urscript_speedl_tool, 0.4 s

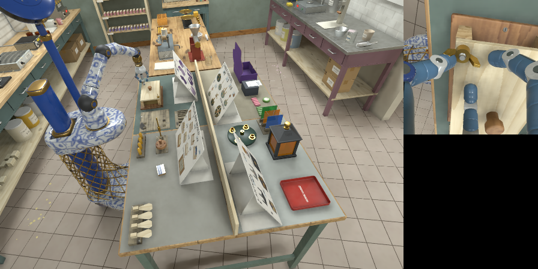R -547 991 1689, 1 100 0, 97 -1 -25, 43, tips 0 -27 146, 27 16 147, -27 15 147. Base. Camera 1095, -4 70 72, 100 6 0

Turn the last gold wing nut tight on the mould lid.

speedl(in_tool([0.003, -0.002, 0.002, 0.00, -0.01, 0.68]), a=5)
rq_move(170)
set_thumb([0.000, -0.007, 0.002])
set_index([0.000, 0.000, 0.000])
set_middle([0.000, 0.000, 0.000])
set_base([0.000, -0.001, -0.001])
